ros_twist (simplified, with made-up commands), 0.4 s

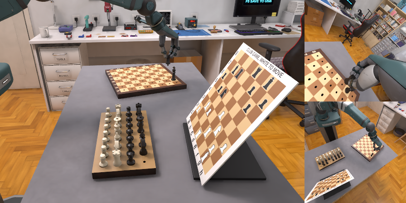R 732 362 972, -1 -1 -100, 89 46 -1, 10, tips 15 35 124, 24 60 126, 6 59 125. Camera 675 -660 1274, -1 89 -46, 100 1 0

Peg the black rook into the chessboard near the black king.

twist: {linear: {x: 0.010, y: 0.052, z: -0.101}, angular: {x: 0.01, y: 0.00, z: 0.05}}
gripper: {position: 0.000}
thumb: {thumb_x: 0.000, thumb_y: 0.000, thumb_z: 0.000}
index: {index_x: 0.000, index_y: 0.000, index_z: 0.000}
middle: {middle_x: 0.000, middle_y: 0.000, middle_z: 0.000}
